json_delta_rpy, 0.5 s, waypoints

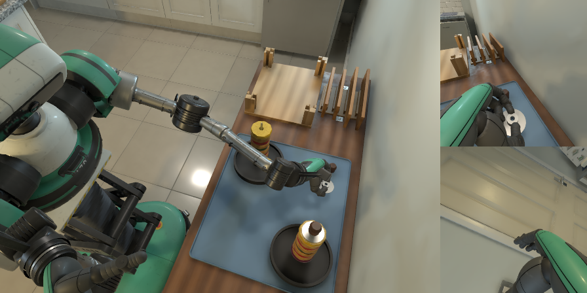R 506 -250 460, 93 32 17, 34 -93 -11, 96, tips 15 -12 123, 21 106 124, 4 106 125, -13 107 122, -28 104 102. L 750 222 57, 57 -6 -82, -11 -99 0, 6, tips 18 -31 107, 18 -61 108, 7 -43 68, -10 -40 60, -21 -40 54. Base. Camera 641 -253 855, -24 53 -82, 94 34 -6

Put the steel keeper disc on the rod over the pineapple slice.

{"right": {"position": {"x": -1.1, "y": 0.3, "z": 0.3}, "rotation": {"roll": 0.2, "pitch": 0.2, "yaw": -0.1}}, "left": {"position": {"x": -68.5, "y": -19.7, "z": 97.4}, "rotation": {"roll": 0.0, "pitch": 0.1, "yaw": -20.9}, "grip": 0.00, "thumb": {"thumb_x": 0.0, "thumb_y": -3.0, "thumb_z": -1.5}, "index": {"index_x": 0.8, "index_y": 4.9, "index_z": -2.2}, "middle": {"middle_x": 0.0, "middle_y": -1.0, "middle_z": -3.1}, "ring": {"ring_x": -1.0, "ring_y": -1.7, "ring_z": -2.3}, "little": {"little_x": 0.1, "little_y": -0.5, "little_z": -1.0}}, "base": {"forward": 0.2, "left": 0.0, "turn_left": 0.0}}
